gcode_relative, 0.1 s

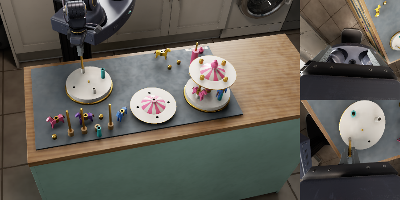R 193 -442 167, 0 0 -100, 35 -94 0, 9. L 304 55 423, 0 0 -100, 0 -100 0, 110. Base. Camera 919 -1418 1276, -24 60 -76, 90 42 6

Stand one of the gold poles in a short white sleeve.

T1 G91 G1 X0.4 Y0.3 Z-2.1 A0.0 B0.0 C0.0 S0.0
